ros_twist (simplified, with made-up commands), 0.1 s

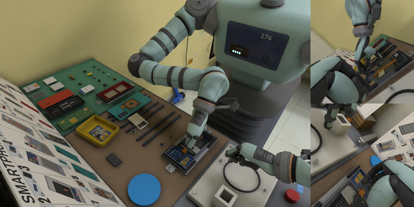R 436 17 40, 3 1 -100, 99 14 3, 13, tips 15 21 90, 14 57 91, 6 36 62. L 437 135 81, 2 -44 -90, -16 88 -44, 0, tips 18 -37 67, 15 -40 105, 5 -37 62. Base. Camera 804 197 537, -56 -52 -64, -69 73 1

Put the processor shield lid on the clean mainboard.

right_twist: {linear: {x: -0.023, y: 0.008, z: -0.002}, angular: {x: -0.01, y: 0.05, z: -0.59}}
right_gripper: {position: 0.013}
right_thumb: {thumb_x: 0.000, thumb_y: 0.000, thumb_z: 0.000}
right_index: {index_x: 0.000, index_y: 0.000, index_z: 0.000}
right_middle: {middle_x: 0.000, middle_y: 0.000, middle_z: 0.000}
left_twist: {linear: {x: 0.000, y: 0.000, z: 0.000}, angular: {x: 0.00, y: 0.00, z: 0.00}}
left_gripper: {position: 0.000}
left_thumb: {thumb_x: 0.000, thumb_y: 0.000, thumb_z: 0.000}
left_index: {index_x: 0.000, index_y: 0.000, index_z: 0.000}
left_middle: {middle_x: 0.000, middle_y: 0.000, middle_z: 0.000}
cmd_vel: {linear: {x: 0.000, y: 0.000}, angular: {z: 0.00}}
